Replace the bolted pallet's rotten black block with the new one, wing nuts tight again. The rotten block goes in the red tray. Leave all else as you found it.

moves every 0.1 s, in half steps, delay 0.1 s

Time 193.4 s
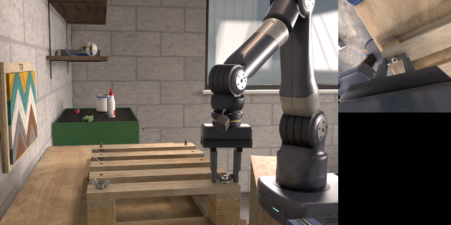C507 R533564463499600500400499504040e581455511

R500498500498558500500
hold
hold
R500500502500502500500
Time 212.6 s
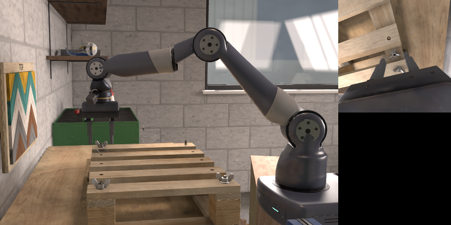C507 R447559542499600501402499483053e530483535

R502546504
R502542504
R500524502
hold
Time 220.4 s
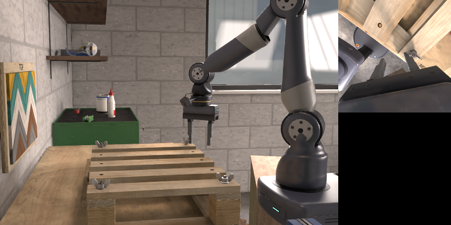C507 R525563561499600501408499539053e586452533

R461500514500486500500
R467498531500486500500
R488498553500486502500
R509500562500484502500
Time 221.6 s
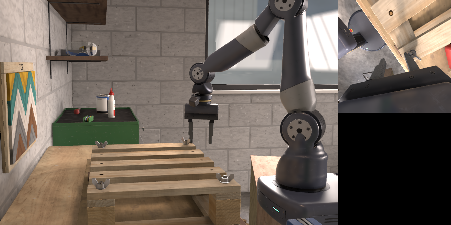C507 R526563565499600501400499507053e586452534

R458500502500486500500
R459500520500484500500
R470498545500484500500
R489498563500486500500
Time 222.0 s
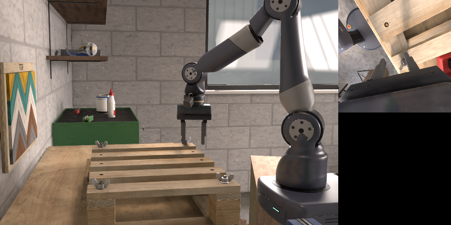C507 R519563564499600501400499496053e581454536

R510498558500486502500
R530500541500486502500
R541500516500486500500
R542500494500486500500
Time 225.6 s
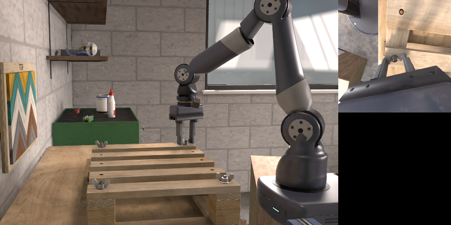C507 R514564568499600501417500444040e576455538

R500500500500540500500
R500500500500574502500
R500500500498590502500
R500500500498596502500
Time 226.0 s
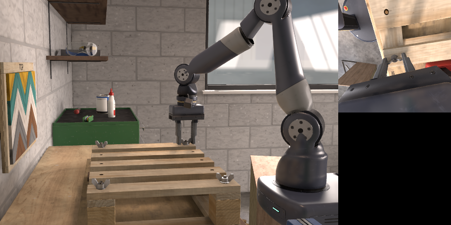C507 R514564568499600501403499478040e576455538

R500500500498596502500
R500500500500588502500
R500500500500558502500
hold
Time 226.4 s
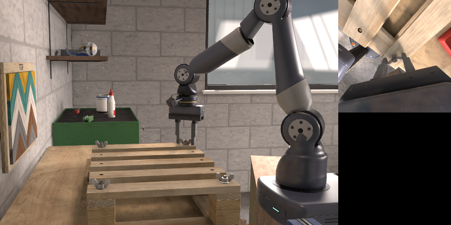C507 R514564568499600501409498541040e576455538

hold
hold
R500500500500528500500
R500500500500552500500
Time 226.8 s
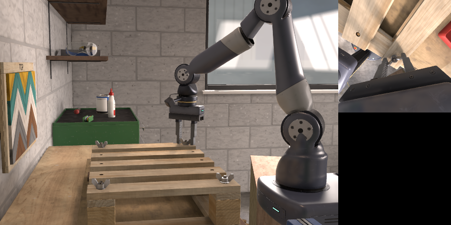C507 R514564568498600501414498551040e576455538

R500500500498540500500
hold
hold
R502500502500500500540
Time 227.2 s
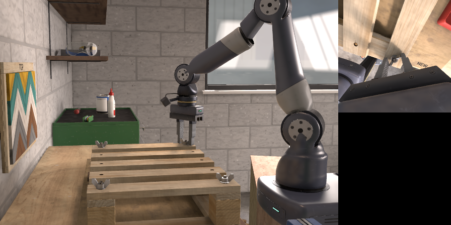C507 R514564568499600500425499566037e576455539

R502500502500498500540
R500500500500498500538
hold
hold
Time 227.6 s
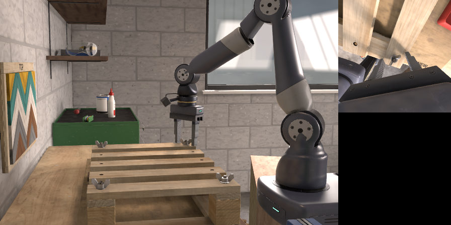C507 R514564568499600500424499565065e576455539

hold
hold
hold
R502494500
R502470500
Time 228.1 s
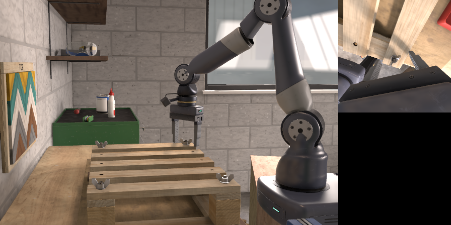C507 R514564568499600500424499565080e576455539

R500442500
R500418500
R504406502
R522406511
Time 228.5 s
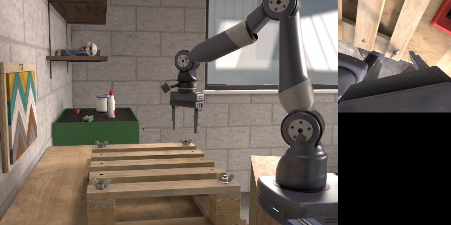C507 R514550568498600501424498565080e582453536

R541416522
R561446533
R568476537
R547492524
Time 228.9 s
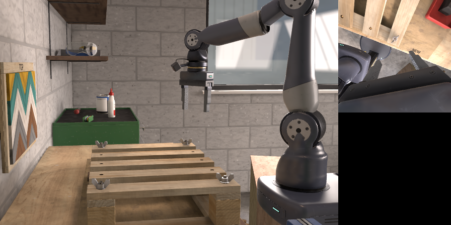C507 R524535573498600500424498565080e592452531

hold
hold
hold
hold
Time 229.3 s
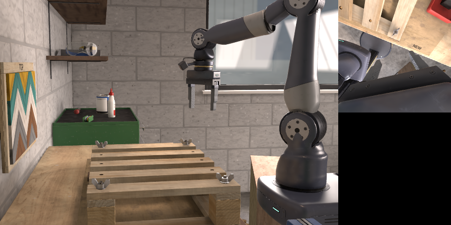C507 R528535575498600500424499565080e596452530

hold
hold
hold
hold
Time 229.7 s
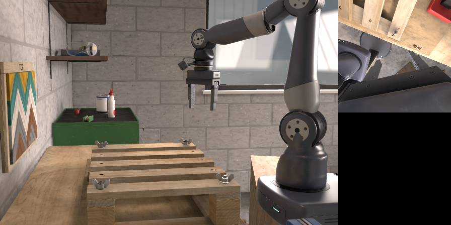C507 R528535575499600501424499565080e595452530

hold
hold
hold
hold
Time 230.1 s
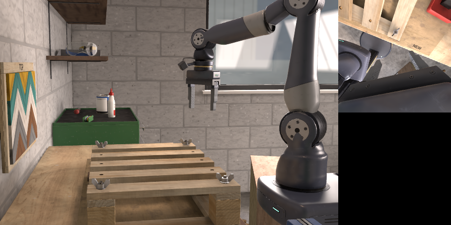C507 R528535575499600501424499565080e595452530

done
